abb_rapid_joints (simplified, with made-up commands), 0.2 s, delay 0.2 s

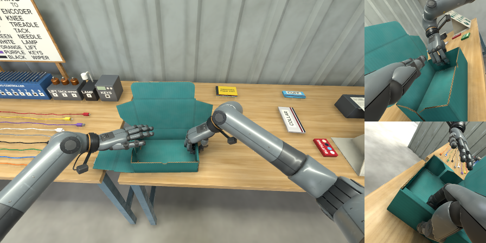R joints 35 37 -41 98 77 -71 -46, 530 -57 44, 0 0 -100, -3 100 0, 3, tips 17 36 124, 24 56 122, 6 56 121, -13 56 120. L joints -2 49 -10 119 85 -51 -36, 497 184 88, 14 -37 -92, -54 75 -38, 28, tips 59 -103 75, 33 -142 97, 6 -153 101, -21 -140 101. Torso joints 651. Base. Head 0 46. Camera 131 0 627, 69 0 -72, 0 -100 0
T_ROB_R: MoveAbsJ [35.0,37.3,-41.2,97.9,77.4,-71.4,-46.2], v10, fine, tool0;
T_ROB_R: g_MoveTo 3.3;
T_ROB_R: Set_thumb [16.7,36.2,123.5];
T_ROB_R: Set_index [24.4,55.8,121.9];
T_ROB_R: Set_middle [5.6,56.1,121.2];
T_ROB_R: Set_ring [-13.4,56.5,120.4];
T_ROB_L: MoveAbsJ [-2.2,49.3,-9.7,119.5,84.9,-51.0,-35.9], v10, fine, tool0;
T_ROB_L: g_MoveTo 28.4;
T_ROB_L: Set_thumb [58.7,-102.7,74.5];
T_ROB_L: Set_index [33.3,-142.5,96.6];
T_ROB_L: Set_middle [5.6,-152.8,101.4];
T_ROB_L: Set_ring [-21.4,-140.4,101.1];
Set_torso [650.7];
Set_base [0.0,0.0,0.0];
Set_head [-0.1,46.0];

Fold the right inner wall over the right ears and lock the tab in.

T_ROB_R: MoveAbsJ [33.8,39.6,-39.5,98.1,79.1,-71.9,-48.2], v80, fine, tool0;
T_ROB_R: g_MoveTo 0.0;
T_ROB_R: Set_thumb [21.6,61.4,113.4];
T_ROB_R: Set_index [23.4,40.9,114.9];
T_ROB_R: Set_middle [5.6,44.2,113.2];
T_ROB_R: Set_ring [-13.4,58.4,121.5];
T_ROB_L: MoveAbsJ [-3.8,42.3,-20.5,133.5,41.0,-52.4,2.4], v300, fine, tool0;
T_ROB_L: Set_thumb [58.9,-102.6,74.5];
T_ROB_L: Set_index [33.7,-142.0,97.4];
T_ROB_L: Set_middle [5.6,-152.9,101.3];
T_ROB_L: Set_ring [-21.5,-140.2,101.3];
